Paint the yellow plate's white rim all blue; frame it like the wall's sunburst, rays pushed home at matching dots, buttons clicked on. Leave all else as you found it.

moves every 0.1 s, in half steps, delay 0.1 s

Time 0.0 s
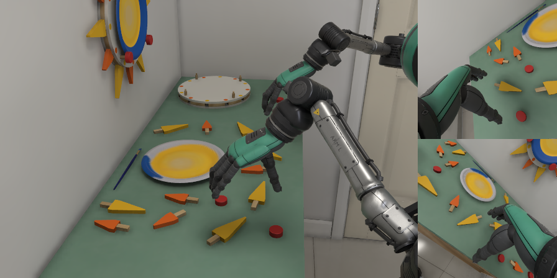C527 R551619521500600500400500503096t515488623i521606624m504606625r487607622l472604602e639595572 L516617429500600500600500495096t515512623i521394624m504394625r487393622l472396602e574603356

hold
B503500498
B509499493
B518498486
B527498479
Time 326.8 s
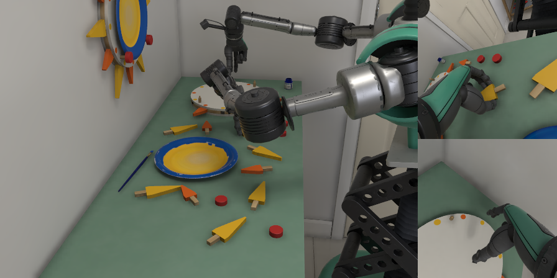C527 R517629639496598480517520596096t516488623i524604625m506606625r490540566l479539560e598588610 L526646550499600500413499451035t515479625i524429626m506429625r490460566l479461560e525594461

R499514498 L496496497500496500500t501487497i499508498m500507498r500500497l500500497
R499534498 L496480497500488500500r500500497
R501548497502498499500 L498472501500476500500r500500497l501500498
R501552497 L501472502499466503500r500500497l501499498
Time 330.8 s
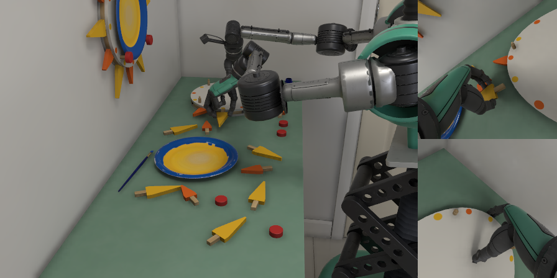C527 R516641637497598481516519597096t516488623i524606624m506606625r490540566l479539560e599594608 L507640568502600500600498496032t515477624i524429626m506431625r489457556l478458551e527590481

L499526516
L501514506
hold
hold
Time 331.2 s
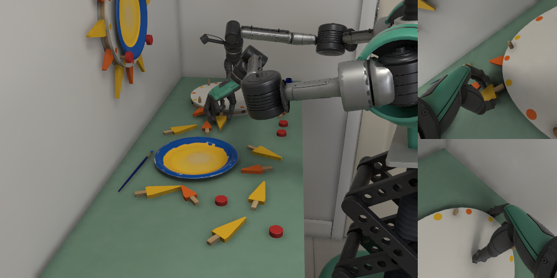C527 R516641637497598481516519597096t516488623i524606624m506606625r490540566l479539560e599594608 L506644571501600499600499500032t515477624i524429626m506431625r489457556l478458551e530592485

hold
hold
hold
hold
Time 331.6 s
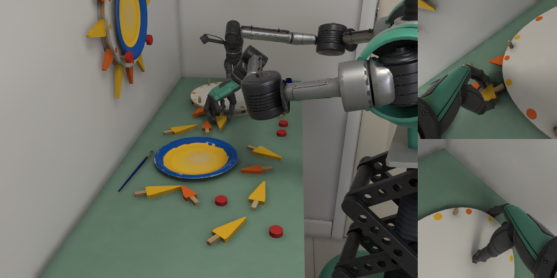C527 R516641637497598481516519597096t516488623i524606624m506606625r490540566l479539560e599594608 L506644571501600500600499500032t515477624i524429626m506431625r489457556l478458551e530592485

hold
hold
L499498503498512501500t500486497i499507499m500508497
L496498506497522504500t500485497i499508499m500509497
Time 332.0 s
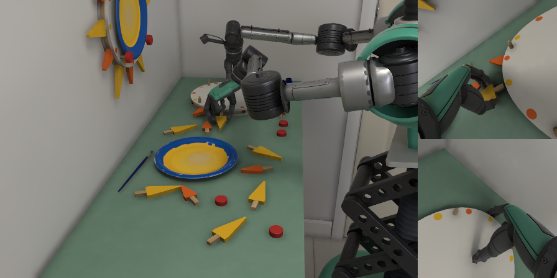C527 R516641637497598481516519597096t516488623i524606624m506606625r490540566l479539560e599594608 L506644571501600500600499500032t515477624i524429626m506431625r489457556l478458551e530592485

L497498504497520504500
hold
L501498502
L502498504
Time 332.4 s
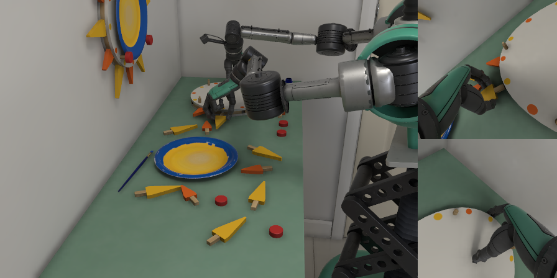C527 R516641637497598481516519597096t516488623i524606624m506606625r490540566l479539560e599594608 L506644572499600498599500489032t515478624i524430626m506431625r489457556l478458551e529592484

L501498506
L501500506
L502500508
L504500507
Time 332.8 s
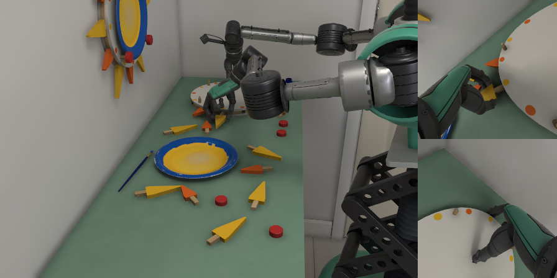C527 R516641637497598481516519597096t516488623i524606624m506606625r490540566l479539560e599594608 L506644573499600498599500489032t515478624i524430626m506431625r489457556l478458551e529592485

L503498505
hold
hold
hold
